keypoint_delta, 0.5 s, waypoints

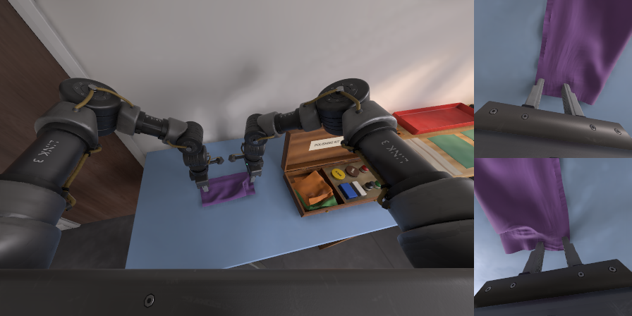R 64 631 394, 0 100 0, -23 0 97, 36. L -143 631 346, 0 100 0, 23 0 -97, 36. Base. Head 0 52. Camera 646, 0 78 62, 100 0 0

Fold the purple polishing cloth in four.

R500471501503499495498499505 L496463500501500495499501504 B500500500 E500500
